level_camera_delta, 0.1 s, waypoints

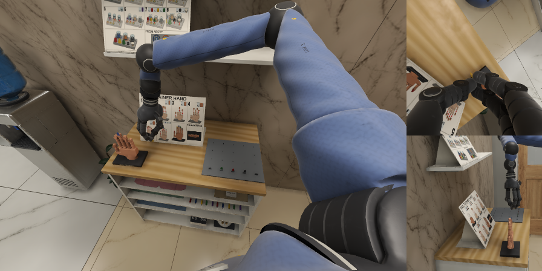R -255 527 555, -21 98 -5, -76 -20 -62, 0, tips 0 -7 176, 15 6 178, -15 5 177. Head -26 43. Camera 745, 0 69 72, 100 0 0

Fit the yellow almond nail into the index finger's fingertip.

R446485509502502501500t500506498i500495497m500496499 E501500
